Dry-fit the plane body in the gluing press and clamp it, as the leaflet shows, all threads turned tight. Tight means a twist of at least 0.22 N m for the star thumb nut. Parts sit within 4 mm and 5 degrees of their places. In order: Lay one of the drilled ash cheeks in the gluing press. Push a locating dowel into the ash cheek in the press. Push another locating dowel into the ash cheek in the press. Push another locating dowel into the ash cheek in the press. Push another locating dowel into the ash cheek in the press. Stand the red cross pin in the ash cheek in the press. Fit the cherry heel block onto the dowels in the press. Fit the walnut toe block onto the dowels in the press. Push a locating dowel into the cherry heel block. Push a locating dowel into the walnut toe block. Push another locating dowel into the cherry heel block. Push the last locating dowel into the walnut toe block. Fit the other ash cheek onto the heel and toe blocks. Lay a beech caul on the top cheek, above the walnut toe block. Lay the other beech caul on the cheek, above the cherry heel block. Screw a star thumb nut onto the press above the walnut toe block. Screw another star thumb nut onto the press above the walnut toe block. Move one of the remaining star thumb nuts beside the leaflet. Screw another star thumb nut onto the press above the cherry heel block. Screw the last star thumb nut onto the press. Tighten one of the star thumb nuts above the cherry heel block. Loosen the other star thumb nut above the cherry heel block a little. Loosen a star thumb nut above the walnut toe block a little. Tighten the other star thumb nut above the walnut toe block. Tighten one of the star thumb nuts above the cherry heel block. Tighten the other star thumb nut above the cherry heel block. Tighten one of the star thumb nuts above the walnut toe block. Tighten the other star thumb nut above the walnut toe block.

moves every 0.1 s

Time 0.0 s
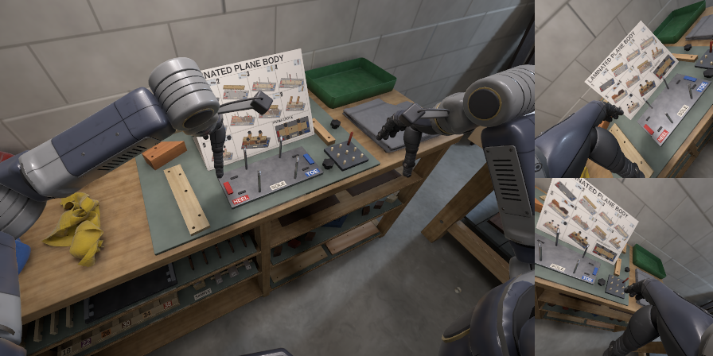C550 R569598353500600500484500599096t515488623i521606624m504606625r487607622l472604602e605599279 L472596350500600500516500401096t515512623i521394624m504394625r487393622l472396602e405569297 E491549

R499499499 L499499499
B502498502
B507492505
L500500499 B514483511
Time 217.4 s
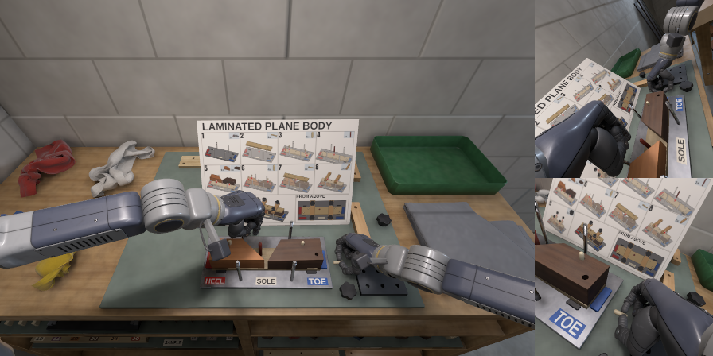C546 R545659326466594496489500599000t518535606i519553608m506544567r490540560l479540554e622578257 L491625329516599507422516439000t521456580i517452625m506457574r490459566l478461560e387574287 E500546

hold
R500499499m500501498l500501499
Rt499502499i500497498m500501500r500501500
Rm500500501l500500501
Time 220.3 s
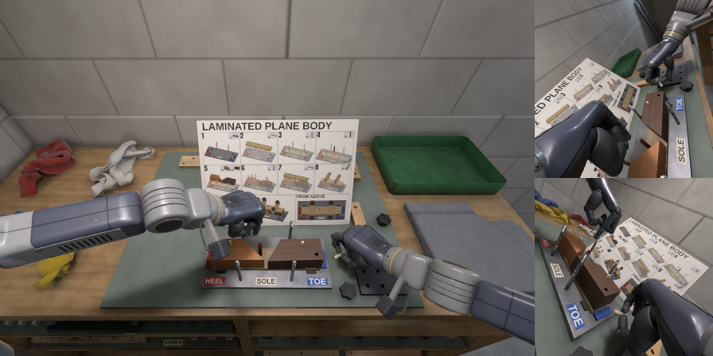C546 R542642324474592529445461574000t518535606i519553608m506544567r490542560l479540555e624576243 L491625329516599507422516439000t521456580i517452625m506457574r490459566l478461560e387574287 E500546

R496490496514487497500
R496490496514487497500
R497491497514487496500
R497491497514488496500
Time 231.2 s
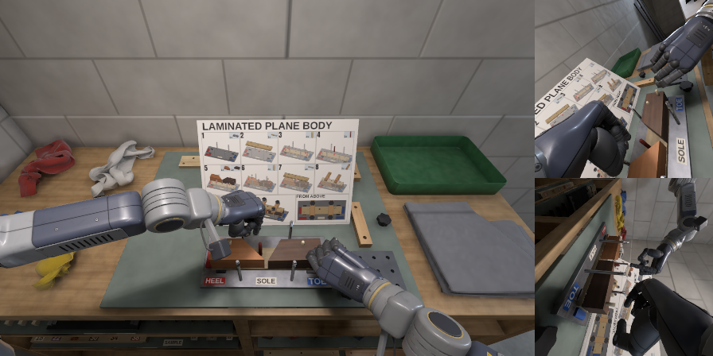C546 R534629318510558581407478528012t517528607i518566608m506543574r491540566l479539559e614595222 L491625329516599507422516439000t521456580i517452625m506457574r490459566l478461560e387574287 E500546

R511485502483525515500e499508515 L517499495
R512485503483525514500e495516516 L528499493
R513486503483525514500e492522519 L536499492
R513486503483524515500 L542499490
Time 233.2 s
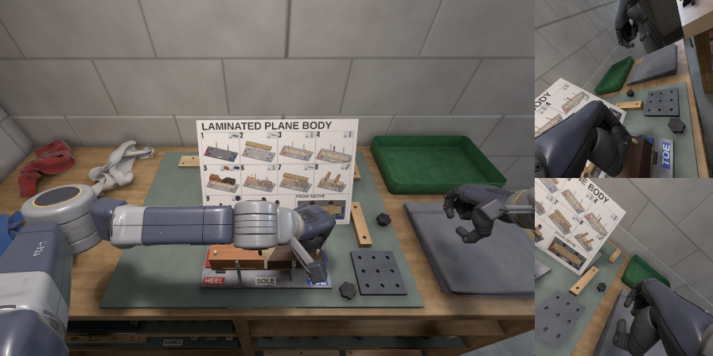C546 R593610322500600500500500600012t517528607i518566608m506543574r491540566l479539559e611604235 L526627321516599507422516439000t521456580i517452625m506457574r490459566l478461560e418584308 E500546

hold
hold
hold
R497500499 L498500500
hold
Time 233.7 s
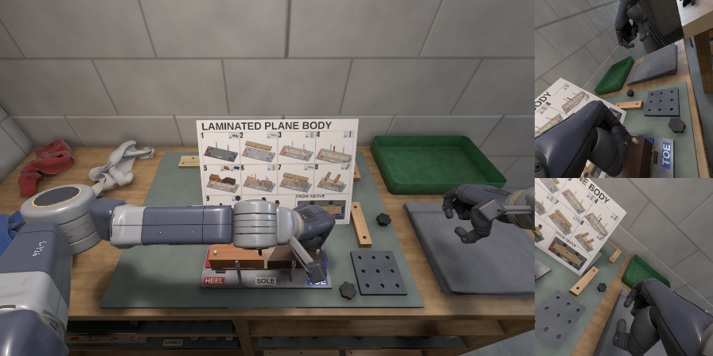C546 R593610322500600500500500600012t517528607i518566608m506543574r491540566l479539559e611605235 L526627322516599507422516439000t521456580i517452625m506457574r490459566l478461560e418584308 E500546

L498499499
hold
hold
L500504498
L501509498
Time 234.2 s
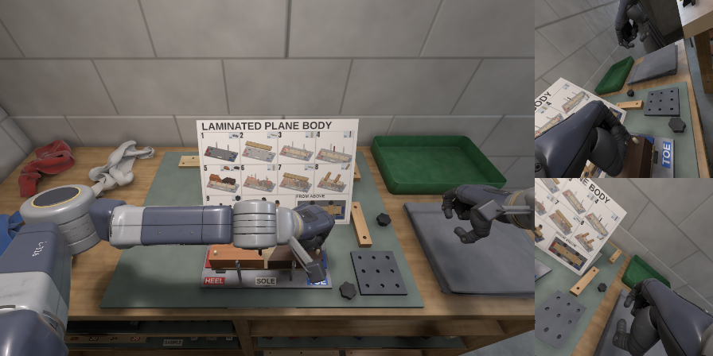C546 R592610322500600500500500600012t517528607i518566608m506543574r491540566l479539559e611605236 L526628321516599507422516439000t521456580i517452625m506457574r490459566l478461560e418585308 E500546

L500510498
L499508498
L498507500
L498506501
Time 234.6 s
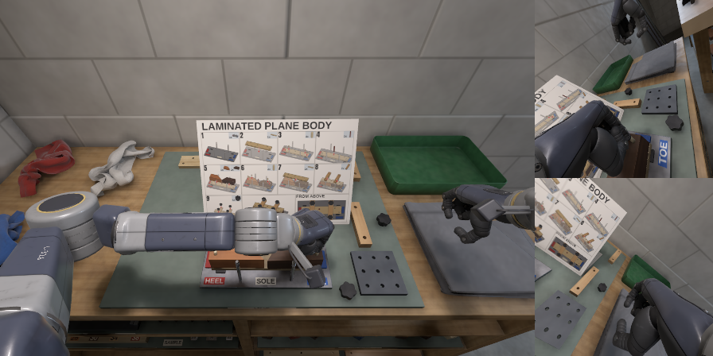C546 R592610322500600500500500600012t517528607i518566608m506543574r491540566l479539559e611605236 L526632321516598507422517439000t521456580i517452624m506457574r490459566l478461560e418587307 E500546

L497508500
L497509500
L497511500
L496513500
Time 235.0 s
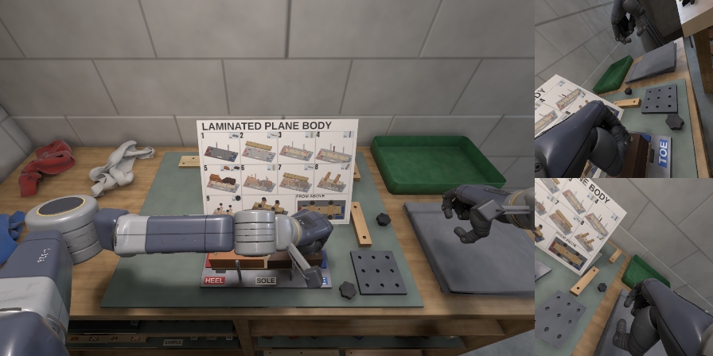C546 R592610322500600500500500600012t517528607i518566608m506543574r491540566l479539559e611605236 L526633322517598507422518440000t521456580i517452624m506457574r490459566l478461560e418589306 E500546

L496513501
L496515501
L496516500
L496517500
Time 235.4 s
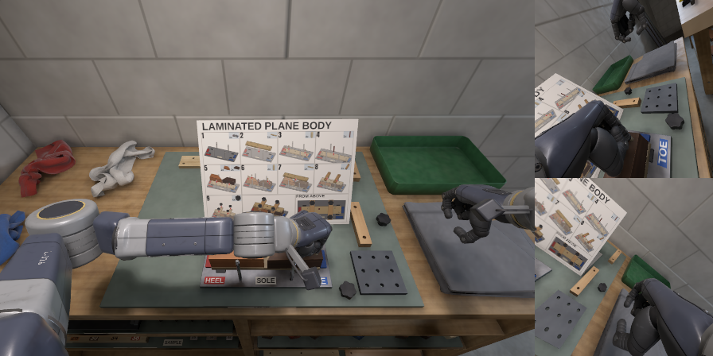C546 R592610323500600500500500600012t517528607i518566608m506543574r491540566l479539559e611605236 L526634323518598508422519440000t521456580i517453624m506457574r490459566l478461560e417590306 E500546

L496520500
L496522500
L496523500i500497501
hold
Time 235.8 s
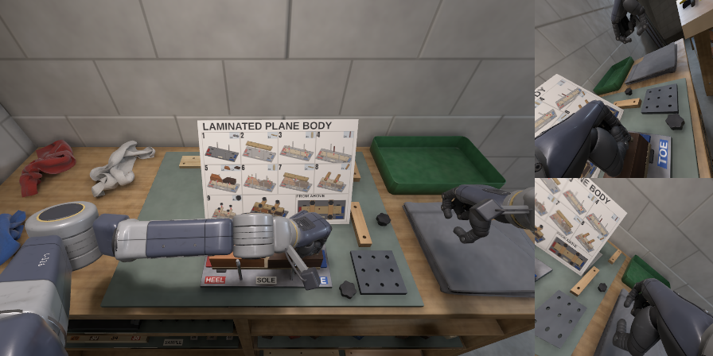C546 R593610323500600500500500600012t517528607i518566608m506543574r491540566l479539559e611605237 L527635323519598508423520440000t521456580i517453624m506457574r490459566l478461560e417591306 E500546

hold
L496521499
L497512499i499496501e503498502
L499504499e504493505
L500502499i499496501
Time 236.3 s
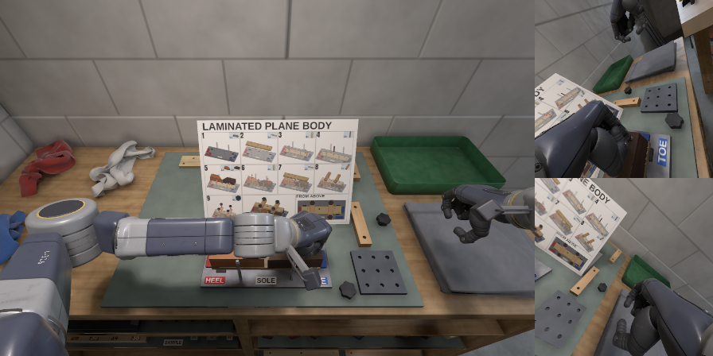C546 R592611323500600500500500600012t517528607i518566608m506543574r491540566l479539559e611605236 L526635322517598507422518440000t521456580i517453624m506457574r490459566l478461560e418589306 E500546

hold
Li499496501
Li499495501
L499501499
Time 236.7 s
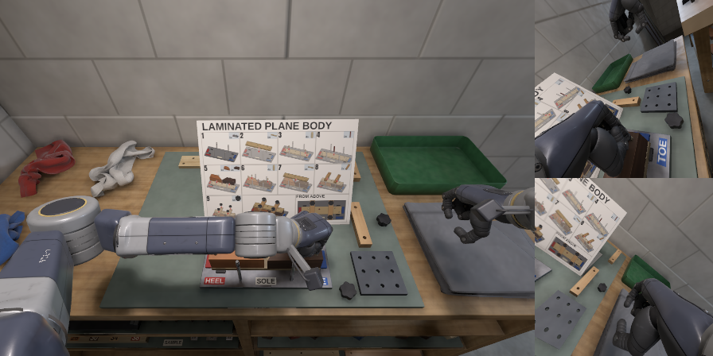C546 R592610322500600500500500600012t517528607i518566608m506543574r491540566l479539559e611605236 L526634322516598507422517439000t521456580i517453624m506457574r490459566l478461560e418589306 E500546

L499495499i499495501
L499487499
L499476499i499497501
L499471498i500499501
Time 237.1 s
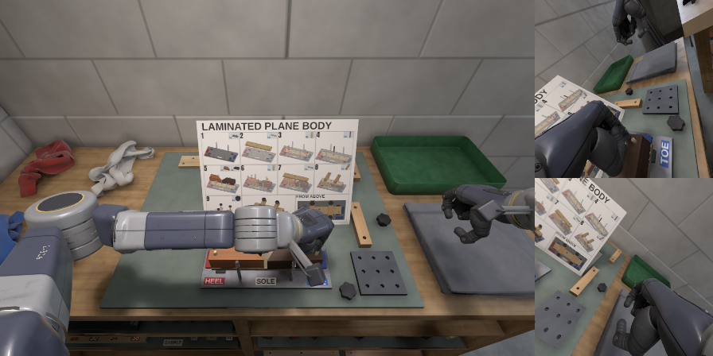C546 R592611322500600500500500600012t517528607i518566608m506543574r491540566l479539559e611605235 L526631322516599507422516439000t521456580i517452625m506457574r490459566l478461560e418586307 E500546

L499472498i500501500e500481507
L499478499
L499487499
hold
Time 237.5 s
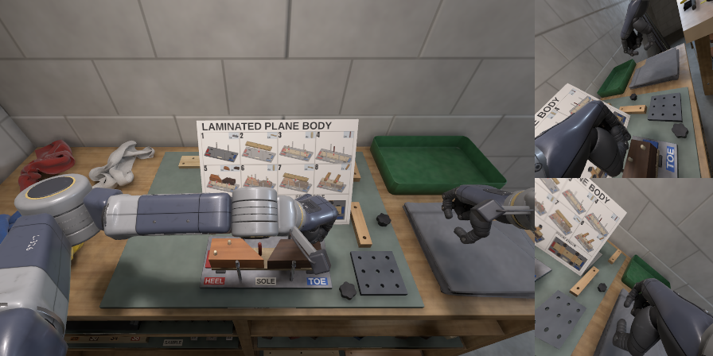C546 R592611322500600500500500600012t517528607i518566608m506543574r491540566l479539559e611605236 L526620322516599507422516439000t521456580i517452625m506457574r490459566l478461560e419580309 E500546

hold
hold
B500501497
B499504487
B498509472
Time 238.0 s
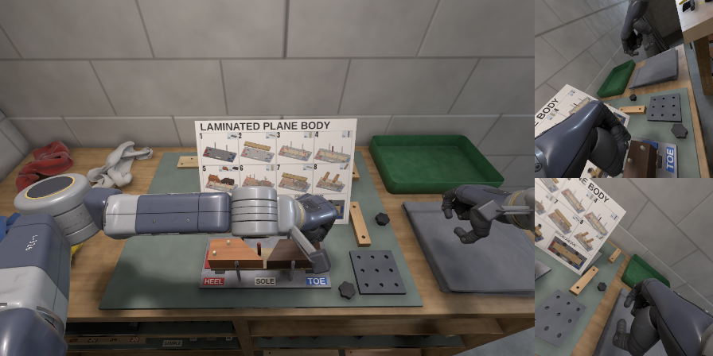C546 R592611322500600500500500600012t517528607i518566608m506543574r491540566l479539559e611605235 L526620321516599507422516439000t521456580i517452624m506457574r490459566l478461560e418580309 E500546

B496515458
B496519446
B495522437
B495523431
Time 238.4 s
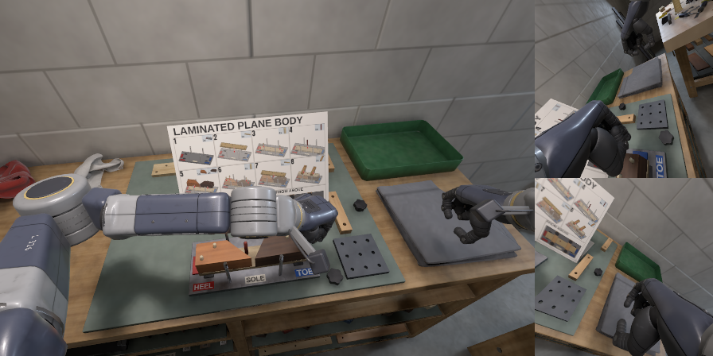C546 R592610322500600500500500600012t517528607i518566608m506543574r491540566l479539559e611605236 L526620321516599507422517439000t521456580i517452624m506457574r490459566l478461560e418580309 E500546

B495524428
B496524428
B496523431
B496521438
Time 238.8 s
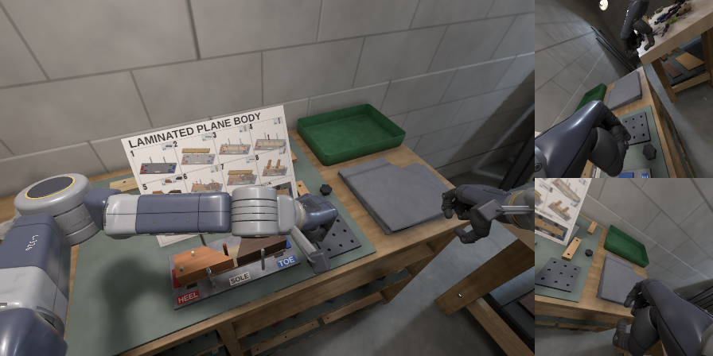C546 R592611322500600500500500600012t517528607i518566608m506543574r491540566l479539559e611605236 L526620322516599507422516439000t521456580i517452624m506457574r490459566l478461560e419580309 E500546

B496518447
B496514459
B497510472
B499505486
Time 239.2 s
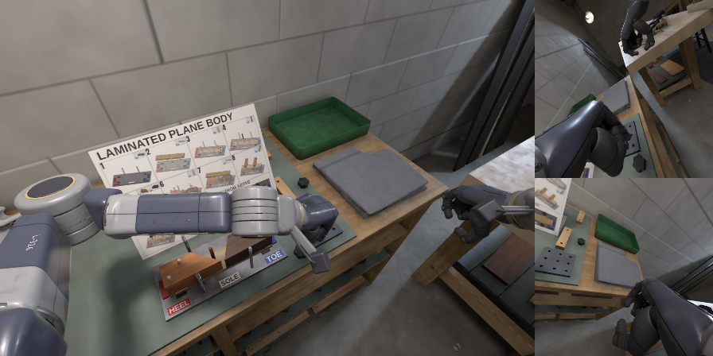C546 R593610322500600500500500600012t517528607i518566608m506543574r491540566l479539559e611605236 L526620322516599507422516439000t521456580i517452624m506457574r490459566l478461560e419580310 E500546

hold
hold
hold
hold
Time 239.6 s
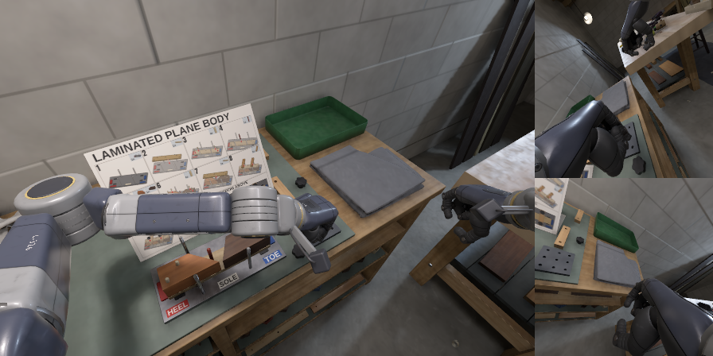C546 R592611322500600500500500600012t517528607i518566608m506543574r491540566l479539559e611605235 L526620322516599507422516439000t521456580i517452624m506457574r490459566l478461560e418580309 E500546

hold
hold
hold
hold
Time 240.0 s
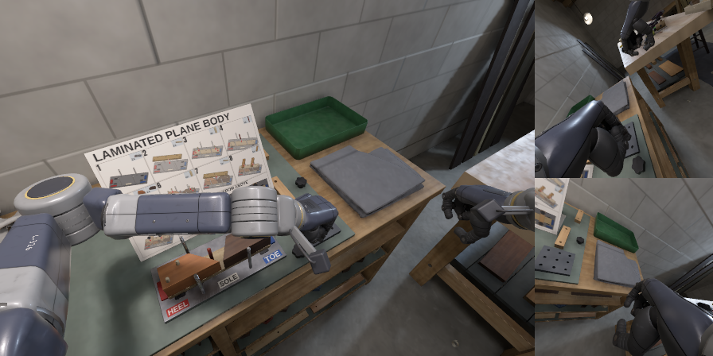C546 R592611322500600500500500600012t517528607i518566608m506543574r491540566l479539559e611605236 L526620322516599507422516439000t521456580i517452624m506457574r490459566l478461560e419580309 E500546

Lt500500501i500499501
Lt500499509i499488503
Lt497511532i497472504
Lt495537542i497453501
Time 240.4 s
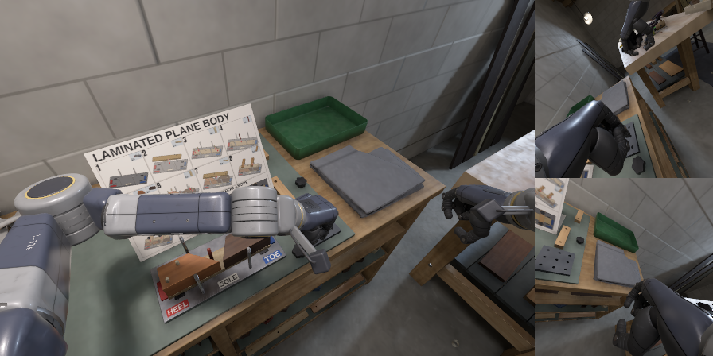C546 R592611322500600500500500600012t517528607i518566608m506543574r491540566l479539559e611605235 L526620322516599507422516439000t521455587i517446626m506457574r490459566l478461560e419580309 E500546

Lt495553530i499454497l501500500
Lt497544510
Lt499521499i501486496
Lt499507498
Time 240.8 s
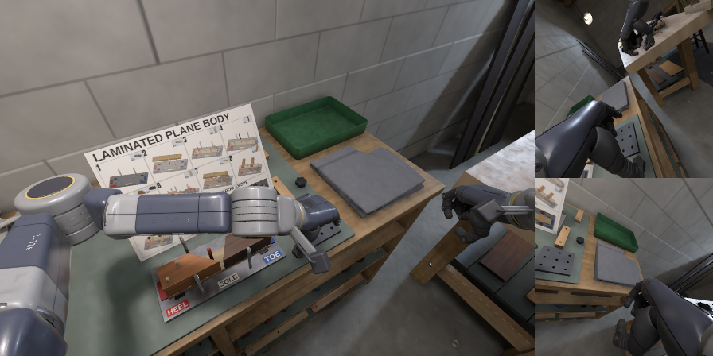C546 R592611322500600500500500600012t517528607i518566608m506543574r491540566l479539559e611605235 L526620322516599507422516439066t516509624i515398625m506457574r490459566l478461560e419580309 E500546

Lt500504499
hold
hold
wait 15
L489500499500499499500t500489502i500508501
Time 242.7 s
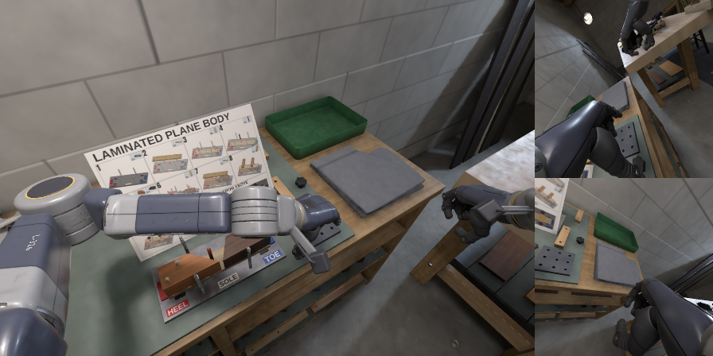C546 R592611322500600500500500600012t517528607i518566608m506543574r491540566l479539559e611605235 L526620322516599507422516439070t515513623i515398625m506457574r490459566l478461560e419580309 E500546

L477500499500497499500i500511501
L464501499499496499500
L455502498499495498500t500495500e457502474
L449502498499493497500t500496500e452501465
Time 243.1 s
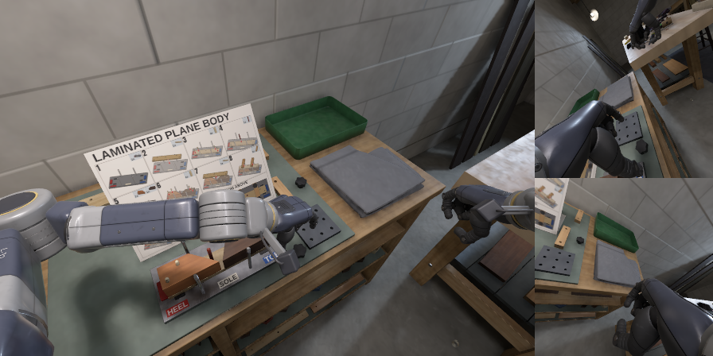C546 R592611322500600500500500600012t517528607i518566608m506543574r491540566l479539559e611605235 L515620322517598507425517436054t516502625i515409626m506457574r490459566l478461560e404582301 E500546

L447502499499493498500t500496500
L446502499498493498500t500497500i500503500m500500499r500500499l500499499
L446502499498493498500t500499500i499500500m500499500l501500500
L446502499498494498500t500496500i500503500m500500499l501500499e461487445
